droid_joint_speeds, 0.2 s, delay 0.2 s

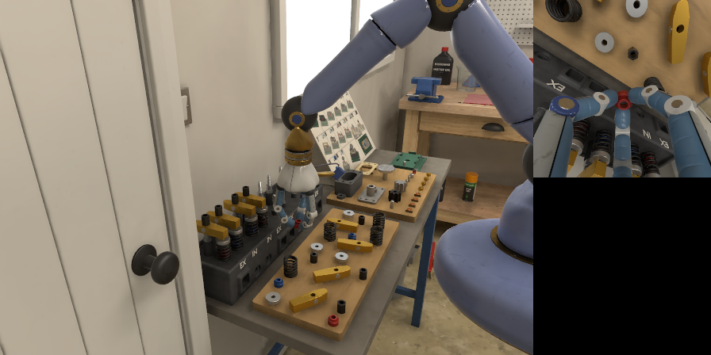R joints -4 33 10 103 -9 44 -78, 522 97 125, 3 0 -100, -12 99 -1, 14, tips 0 -14 145, 15 8 146, -11 7 145. Torso joints 579. Base. Camera 141 823 594, 49 -77 -40, -85 -52 -3

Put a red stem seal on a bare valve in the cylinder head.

[0.31, 0.39, 0.10, -0.84, -0.09, 0.48, -0.82, 1.00, 0.000, 0.000, 0.000, 0.000, 0.000, 0.000, 0.000, 0.000, 0.000, 0.000, 0.000, 0.000, 0.00]
